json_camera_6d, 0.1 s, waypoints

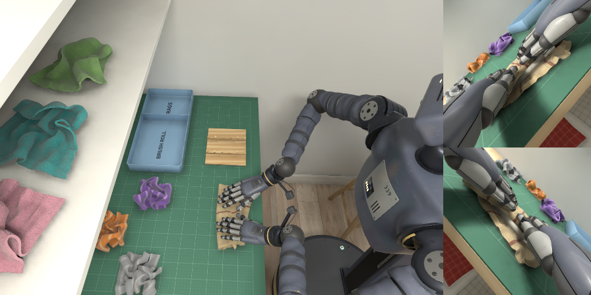R 90 219 1222, -25 67 70, -92 6 -38, 31, tips 55 104 75, 27 144 96, 5 156 99, -18 146 97, -39 121 88. L 84 322 1137, -24 53 81, 89 45 -3, 30, tips 55 -104 74, 27 -143 97, 4 -155 100, -18 -145 97, -40 -123 85. Base. Camera 1840, 0 -63 -78
{"right": {"position": [0.090, 0.219, 1.222], "rotation": [0.298, 0.742, -0.601, -0.922, 0.061, -0.382], "gripper": 0.031, "thumb": [0.055, 0.104, 0.075], "index": [0.027, 0.144, 0.096], "middle": [0.005, 0.156, 0.099], "ring": [-0.018, 0.146, 0.097], "little": [-0.039, 0.121, 0.088]}, "left": {"position": [0.084, 0.322, 1.137], "rotation": [0.381, -0.717, 0.583, 0.893, 0.448, -0.033], "gripper": 0.030, "thumb": [0.055, -0.104, 0.074], "index": [0.027, -0.143, 0.097], "middle": [0.004, -0.155, 0.100], "ring": [-0.018, -0.145, 0.097], "little": [-0.040, -0.123, 0.085]}, "base": [0.000, 0.000, 0.000]}

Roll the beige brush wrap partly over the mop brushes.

{"right": {"position": [0.080, 0.219, 1.224], "rotation": [0.297, 0.744, -0.599, -0.921, 0.057, -0.386], "gripper": 0.029, "thumb": [0.055, 0.104, 0.074], "index": [0.027, 0.143, 0.097], "middle": [0.004, 0.152, 0.104], "ring": [-0.018, 0.145, 0.098], "little": [-0.040, 0.123, 0.085]}, "left": {"position": [0.075, 0.323, 1.140], "rotation": [0.382, -0.717, 0.583, 0.891, 0.453, -0.028], "gripper": 0.030, "thumb": [0.055, -0.104, 0.074], "index": [0.028, -0.146, 0.090], "middle": [0.004, -0.153, 0.102], "ring": [-0.017, -0.145, 0.098], "little": [-0.039, -0.122, 0.086]}, "base": [0.000, 0.000, -0.001]}
